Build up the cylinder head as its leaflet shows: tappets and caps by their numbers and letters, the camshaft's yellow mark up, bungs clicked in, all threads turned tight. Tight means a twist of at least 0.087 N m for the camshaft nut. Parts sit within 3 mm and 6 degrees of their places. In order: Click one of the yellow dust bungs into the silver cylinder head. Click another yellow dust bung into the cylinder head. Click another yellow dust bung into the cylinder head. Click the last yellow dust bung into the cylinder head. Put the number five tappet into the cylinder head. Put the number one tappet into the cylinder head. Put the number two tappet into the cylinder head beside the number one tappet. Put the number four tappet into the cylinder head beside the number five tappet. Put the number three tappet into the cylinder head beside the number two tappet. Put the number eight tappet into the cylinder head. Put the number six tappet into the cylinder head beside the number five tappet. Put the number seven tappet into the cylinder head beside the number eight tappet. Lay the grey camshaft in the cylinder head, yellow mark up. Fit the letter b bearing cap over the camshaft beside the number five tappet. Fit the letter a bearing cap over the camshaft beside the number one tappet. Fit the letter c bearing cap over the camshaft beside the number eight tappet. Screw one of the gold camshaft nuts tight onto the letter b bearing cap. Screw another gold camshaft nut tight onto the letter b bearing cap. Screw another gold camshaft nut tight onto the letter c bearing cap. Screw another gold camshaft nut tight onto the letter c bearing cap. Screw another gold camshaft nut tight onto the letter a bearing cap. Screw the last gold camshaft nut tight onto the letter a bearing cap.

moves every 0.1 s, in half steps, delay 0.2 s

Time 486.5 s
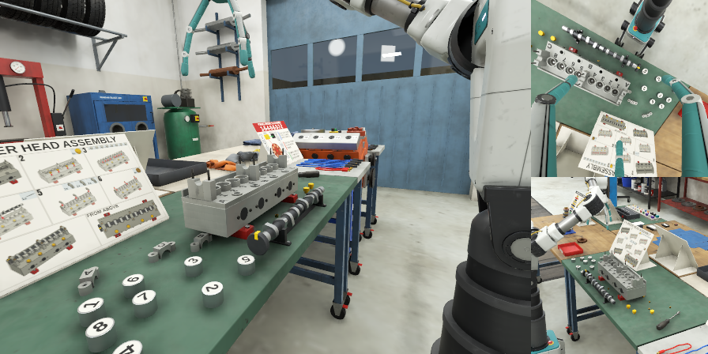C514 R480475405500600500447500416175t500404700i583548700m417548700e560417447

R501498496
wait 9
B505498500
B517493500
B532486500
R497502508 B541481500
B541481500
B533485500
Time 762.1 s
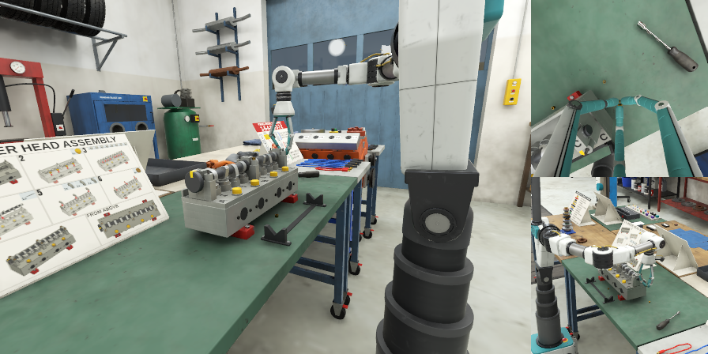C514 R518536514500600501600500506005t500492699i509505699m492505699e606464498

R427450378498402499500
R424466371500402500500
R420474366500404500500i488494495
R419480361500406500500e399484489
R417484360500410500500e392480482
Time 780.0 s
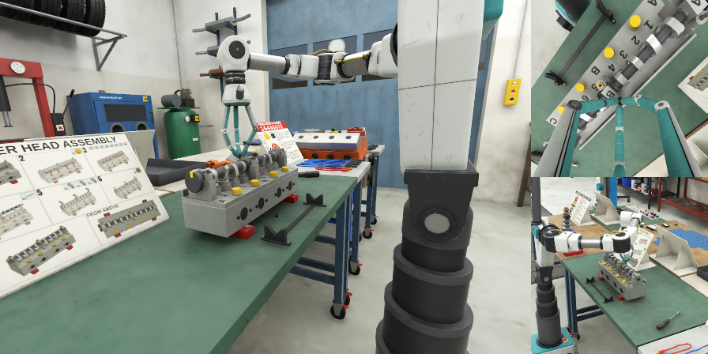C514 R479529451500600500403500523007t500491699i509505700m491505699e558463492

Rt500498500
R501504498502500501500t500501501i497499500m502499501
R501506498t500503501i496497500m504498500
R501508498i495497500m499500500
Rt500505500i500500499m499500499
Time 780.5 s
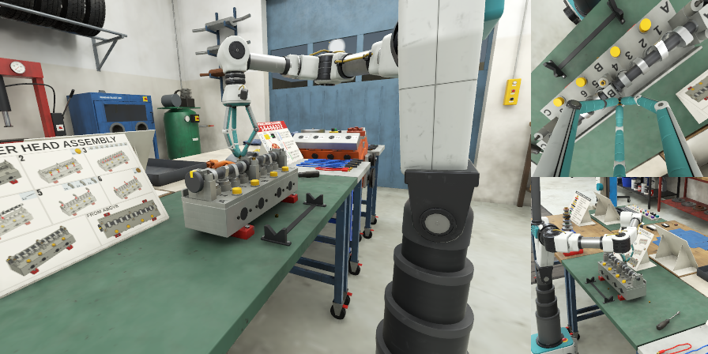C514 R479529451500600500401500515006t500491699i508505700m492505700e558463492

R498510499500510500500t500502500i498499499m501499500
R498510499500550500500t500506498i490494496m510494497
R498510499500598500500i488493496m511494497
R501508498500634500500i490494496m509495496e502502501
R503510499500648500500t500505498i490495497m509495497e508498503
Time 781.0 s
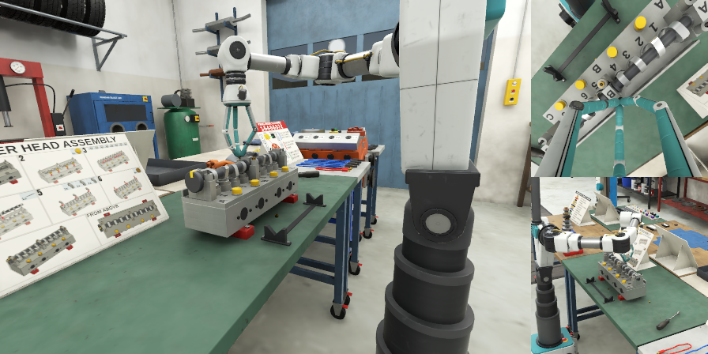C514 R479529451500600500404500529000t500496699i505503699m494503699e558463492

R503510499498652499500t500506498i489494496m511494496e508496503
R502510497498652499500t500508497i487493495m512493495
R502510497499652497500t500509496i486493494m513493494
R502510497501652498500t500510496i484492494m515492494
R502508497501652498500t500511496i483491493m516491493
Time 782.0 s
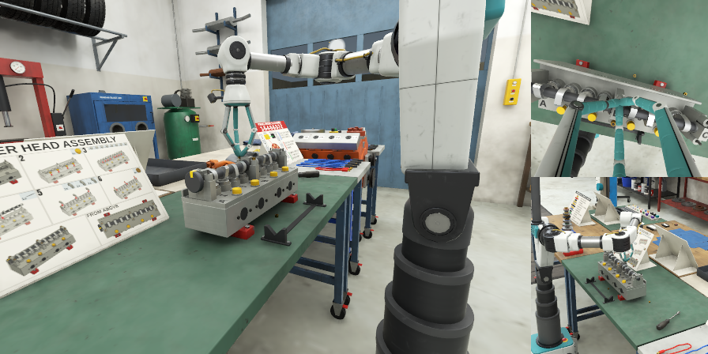C514 R479529452499600500578501563000t500495698i505502699m494502698e558461492

R502508497498652499500
R502508497501652498500e500496500
R502508497501652498500e500496500
R502508497501652498500e500496500
R501508498500652500500e506496502
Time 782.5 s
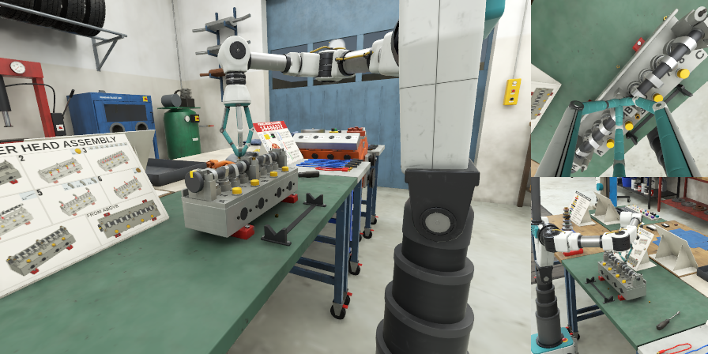C514 R479529452500600500591500458000t500495698i505502698m494502698e558460492

R501508498500654500500
R501508498500654500500
R501508498498654499500
R501508498498652499500
R501508498500644500500e502498501
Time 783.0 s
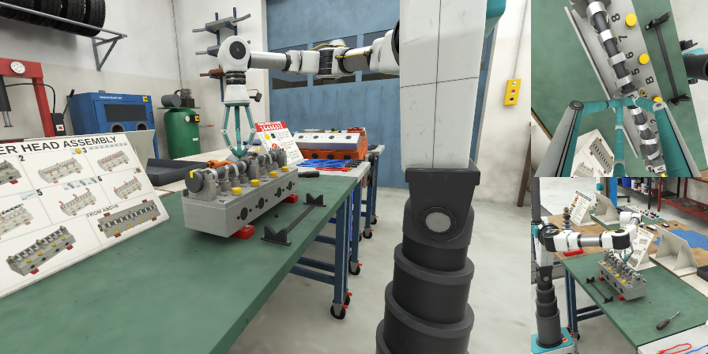C514 R479529452500600500503500400000t500496698i505503698m494502698e558458492

R501508498500602500500e500496500
R501508498501556498500
hold
hold
hold
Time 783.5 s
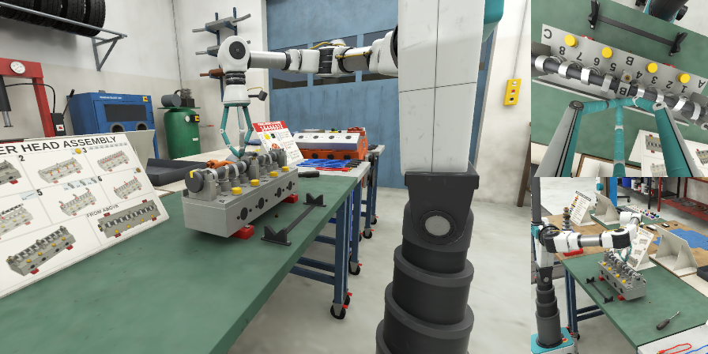C514 R479529451500600500432500426000t500496698i505503698m494502698e558457492

R501496498m521489490
R501486498500492500500t500510496i484491493m516492493
R501484498500452500500t500501499i495497498m505498498
R502484497500408500500t500495501i503502500m497502500
R502490497500374500500t500494501i505502500m496502501
R502496497500360500500t500496501i504502501m497502501e502506501
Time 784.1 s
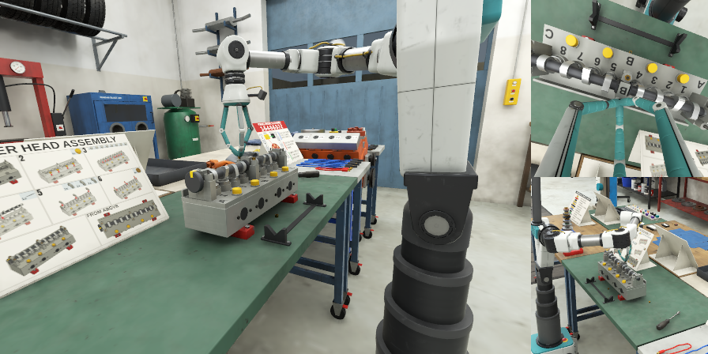C514 R479528452500600500437500422000t500495698i504503699m495503698e558457492

R501498498500356500500i502501501
R502498497500356500500
R501498496502356501500
R499498497502356501500
R499498497500356500500e503506502
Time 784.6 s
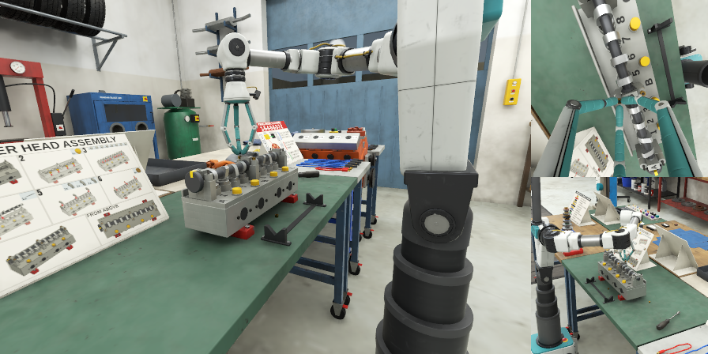C514 R479527452500600500531500405008t500490699i509505700m492505699e558458492

R502498497500356500500
R501498498500356500500
R501498496500356500500
R499498497500356500500
R501498496500356500500e502506501
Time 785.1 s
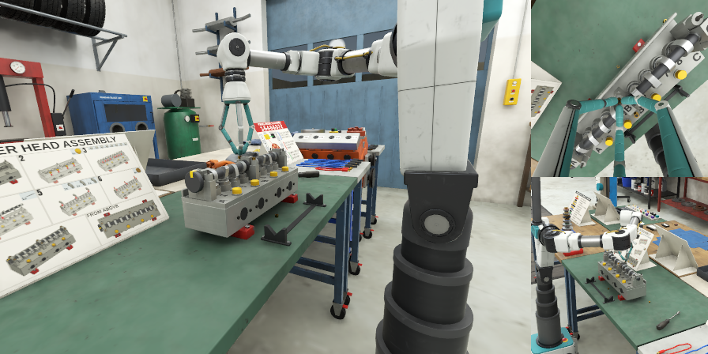C514 R479527452500600500598500481007t500490699i509505700m492505699e558459492

R501498498500356500500
R502498497500356500500
R501498498500356500500
R499500497500356500500
R499508497500356500500e503510502
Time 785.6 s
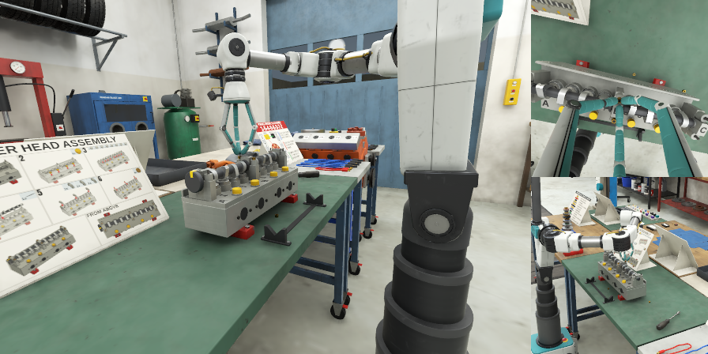C514 R479527452500600500564500577007t500490699i509505700m492505699e558461492

R501514496500364500500e503512502
R502514497500404500500e503510502
R501508498500448500500e503508502
R501504498e503502502
Rt500499501
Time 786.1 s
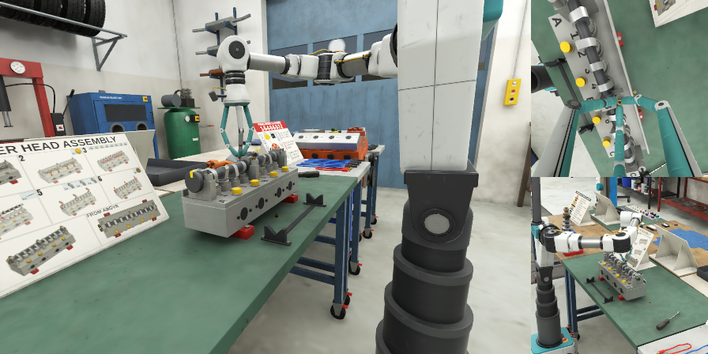C514 R479529451500600500471500596007t500490699i509505700m492505699e558463492

hold
R503504499500502500500t500501501i497499500m502499500
R503506499t500503501i495498500m504498500
R503508499t500504501i495497500
R500510500t500505500i500500499m499500500
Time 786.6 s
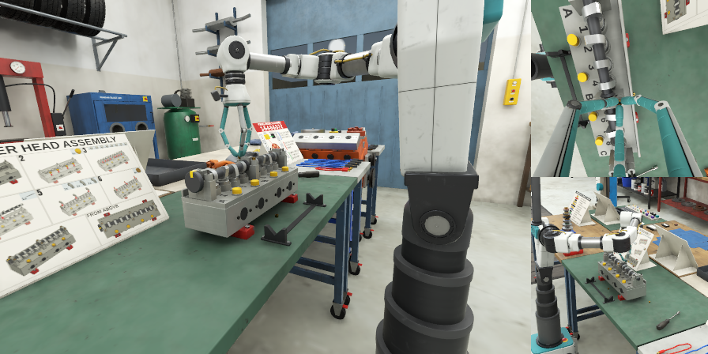C514 R479529451500600499463501593005t500491699i508505700m492505699e558462492

R500510500500510500500t500501500i497498499m501499500
R500510500500548500500t500506498i490494497m508495497
R503508499501594498500t500512495i482490493m517490493
R501508498501628498500t500517492i476487489m523487489
R502510497501642498500
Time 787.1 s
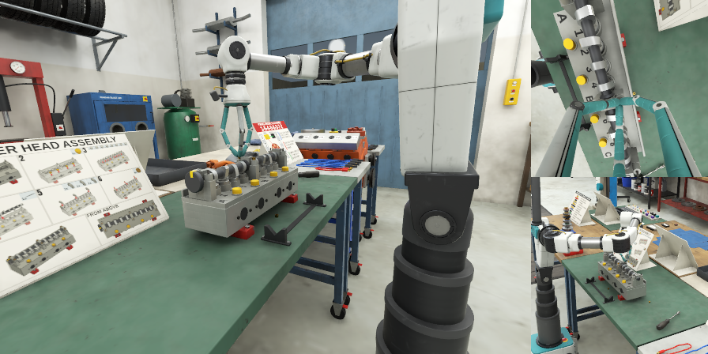C514 R479529452500600499476501597000t500495699i506502699m494503699e558463492

R502510497500646500500e506496502
R502508497500648500500
R502508497500648500500
R502508497499648497500
R502508497499646497500
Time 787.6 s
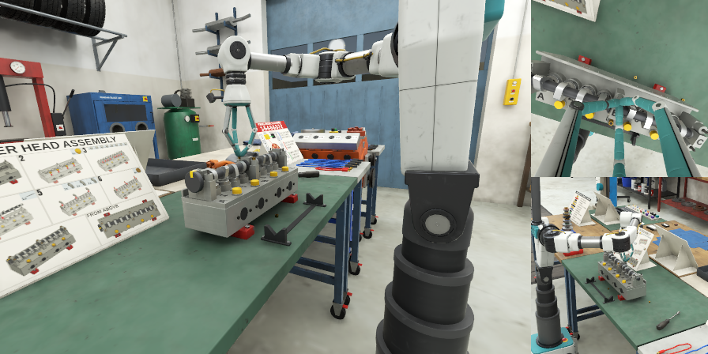C514 R479529452499600500571501570000t500496698i505502699m495502699e558461492

R502508497498646499500
R502508497500646500500
R502508497500648500500e506494502
R502508497501648498500
R501508498501648498500
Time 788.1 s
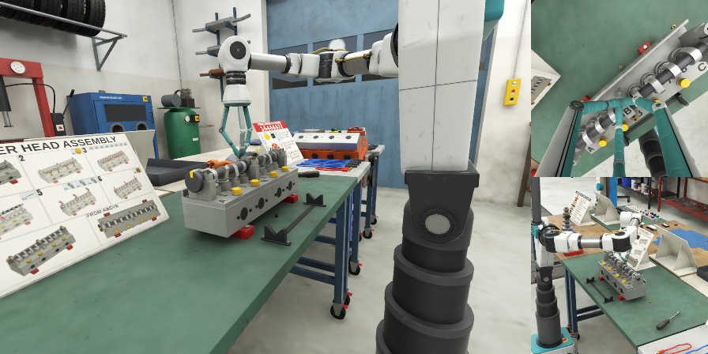C514 R479529452499600500596501472000t500495698i505502699m495502699e558461492

R501508498498646499500
R501508498498646499500
R501508498500648500500
R501508498501648498500e500498500
R501508498501648498500e500496500
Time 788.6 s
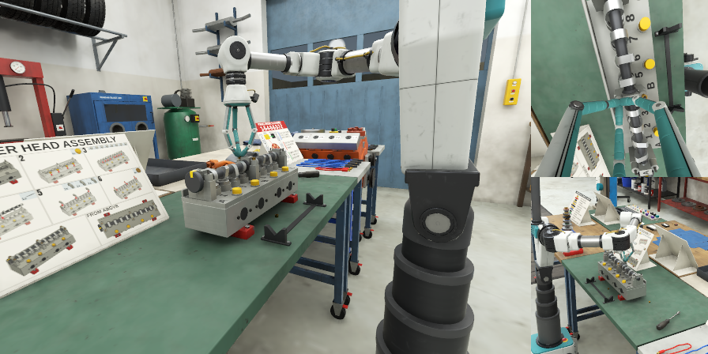C514 R479529452499600500522500402000t500496698i505502699m495502699e558460492

R501508498500638500500e506492502
R501508498500600500500e506496502
Re502504501
hold
hold
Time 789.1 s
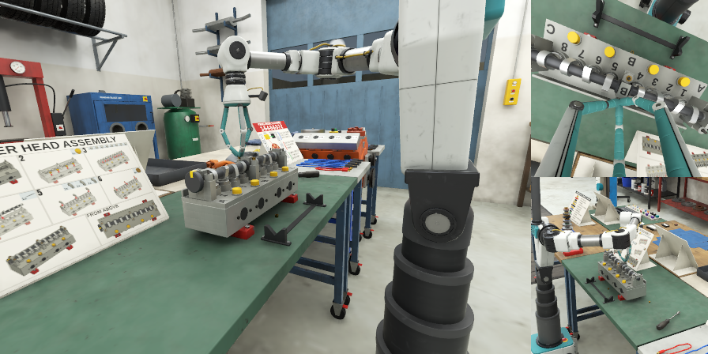C514 R479529451500600500435500424000t500496698i505502699m495502699e558458492

hold
R501496498
R501486498500492500500t500511496i483491493m516491493
R501484498500454500500t500501499i495498498m505498498
R502484497500408500500t500495501i503502500m497502500
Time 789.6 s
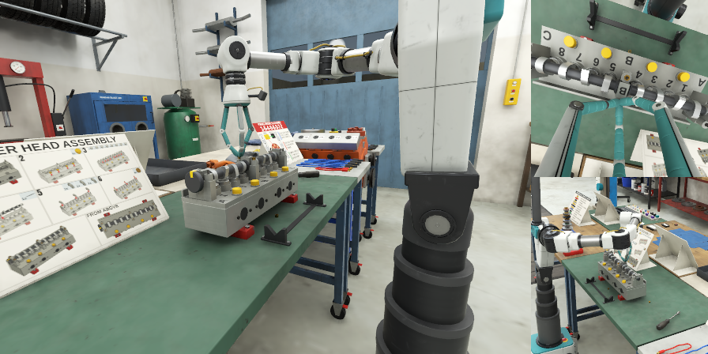C514 R479529452500600500432500427000t500496698i505502699m495503699e558458492

R502490497500374500500t500494501i504502500m495502501
R502496497500360500500t500496501e500504500
R499498497500356500500
R502498497502356501500
R501500496502356501500
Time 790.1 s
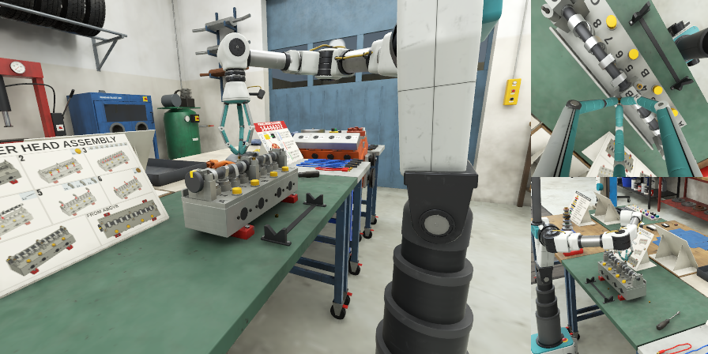C514 R479527452500600500499500400007t500490699i508505699m491505700e558459492

R499500497502356501500
R499498497500356500500
R501496498500356500500e502506501
R502498497500356500500
R502498497502356501500
